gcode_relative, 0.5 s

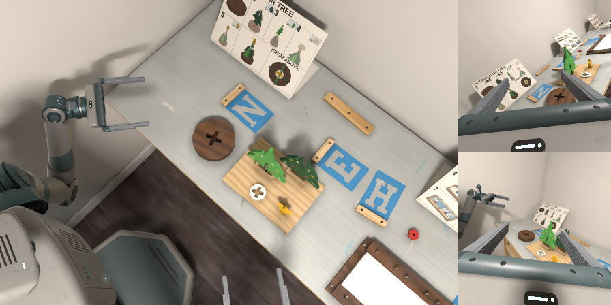R 425 -298 337, 50 86 -11, 86 -51 -2, 128. L 495 311 292, 86 -50 -10, -50 -83 -25, 128. Base. Camera 362 -295 1392, 20 26 -94, 78 -62 -1

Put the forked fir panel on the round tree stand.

T1 G91 G1 X0.4 Y-0.2 Z0.0
T2 G91 G1 X21.5 Y-12.4 Z-1.0 A1.1 B3.2 C-4.2 S58.1
